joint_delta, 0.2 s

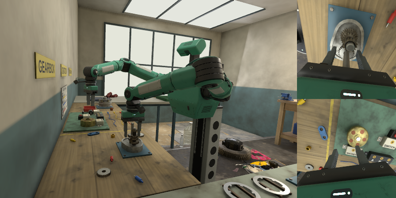R joints 117 34 -125 79 -64 77 20, 690 -267 171, 0 0 -100, 26 -97 0, 50. L joints 104 32 -113 105 -82 72 -29, 555 119 71, -1 0 -100, 99 -15 -1, 57. Torso joints 553. Base. Camera 900 876 360, -49 -86 -12, -87 49 5

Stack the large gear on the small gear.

R500500500501500500500500 L509502507502509510498500 B500500500
